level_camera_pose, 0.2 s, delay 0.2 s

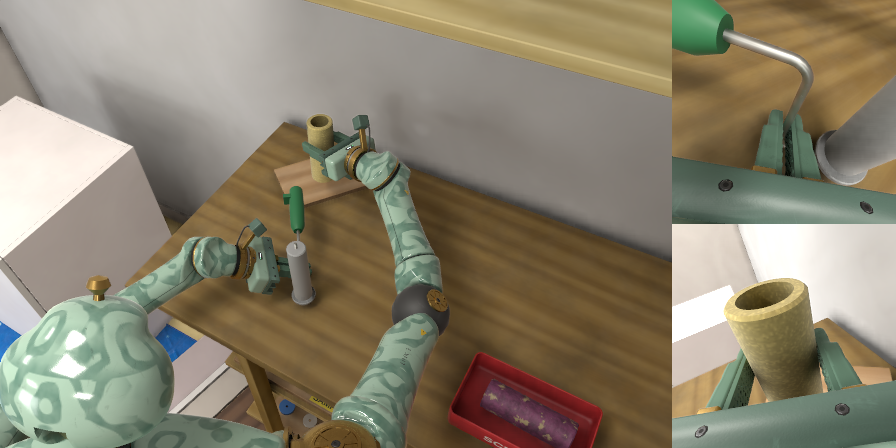R -83 828 939, -64 20 74, 76 3 65, 52. L -121 970 706, 84 51 19, 22 -1 -97, 5. Base. Camera 1778, -4 76 65, 100 6 0
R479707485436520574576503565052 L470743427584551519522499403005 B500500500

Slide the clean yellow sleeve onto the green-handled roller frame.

R475691463416522549552511585042 L470743427584551520522501403000
